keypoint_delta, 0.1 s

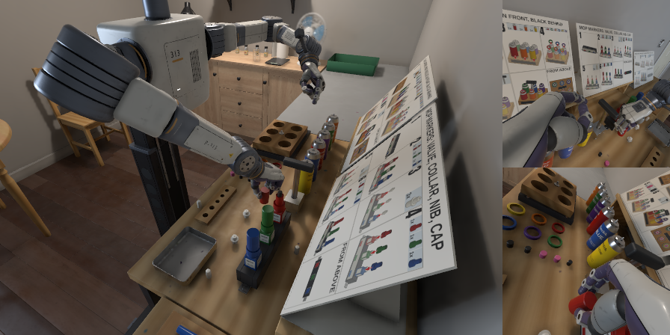R 35 519 571, -1 100 3, 74 -1 67, 20, tips 15 29 124, 23 63 125, 6 66 125, -10 43 56, -22 42 51. L 159 317 805, -56 64 -52, -68 0 74, 0, tips 33 -78 95, 28 -110 121, 5 -40 64, -9 -38 59, -22 -37 55. Base. Camera 601, 0 60 80, 100 1 0

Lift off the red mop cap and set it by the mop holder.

R498506501509500513489500490t501515496i499495499m500490496r500500500l500500500 L500500500t500500500i500500500m500500500r500500499l500500500 B500500500
